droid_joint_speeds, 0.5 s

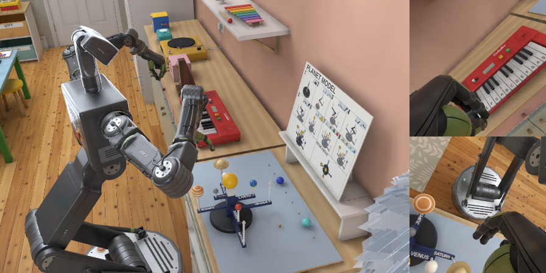R joints 119 88 -88 136 119 -105 -96, 269 -326 1007, 51 -21 -84, -70 46 -54, 56, tips 15 11 124, 23 82 125, 6 82 125, -10 40 66, -21 39 59. L joints 131 86 -109 125 95 -71 16, 392 319 1012, 0 -1 -100, -91 42 0, 0, tips 15 -43 124, 24 -51 125, 5 -51 125, -10 -41 61, -22 -40 55. Torso joints 344. Base. Camera -243 -1328 1802, 39 74 -54, 87 -49 -5

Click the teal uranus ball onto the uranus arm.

[0.00, -0.04, 0.00, 0.01, 0.01, 0.01, 0.04, 0.42, 0.000, 0.000, 0.000, 0.000, 0.000, 0.000, 0.000, 0.000, 0.000, 0.000, 0.000, 0.000, 0.000, 0.000, 0.000, -0.01, 0.02, 0.00, -0.02, 0.01, 0.01, -0.04, 1.00, 0.000, 0.000, 0.000, 0.000, 0.000, 0.000, 0.000, 0.000, 0.000, 0.000, 0.000, 0.000, 0.000, 0.000, 0.000, 0.000, -0.086, -0.227, -0.056]
